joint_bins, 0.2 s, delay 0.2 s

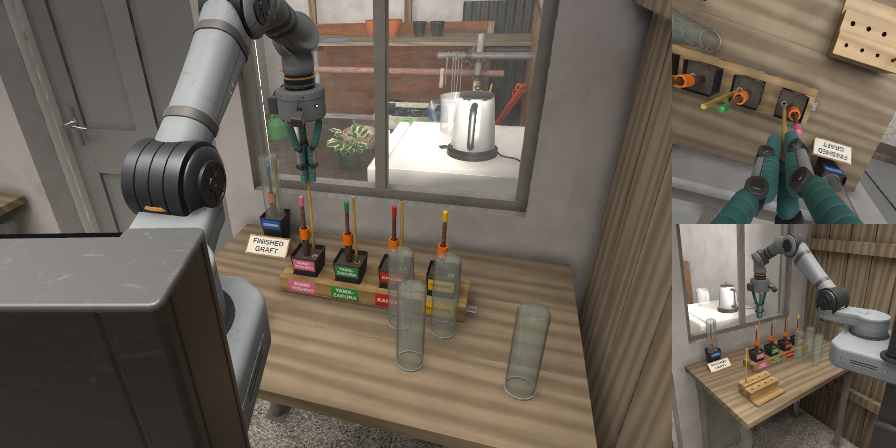R joints -8 22 43 74 -21 74 -79, 646 -87 299, 0 0 -100, -70 71 0, 6. Torso joints 884. Base. Camera -339 -234 723, 87 8 -48, 6 -100 -5

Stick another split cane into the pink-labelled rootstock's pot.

126 131 135 133 133 112 132 12 128 128 128 128
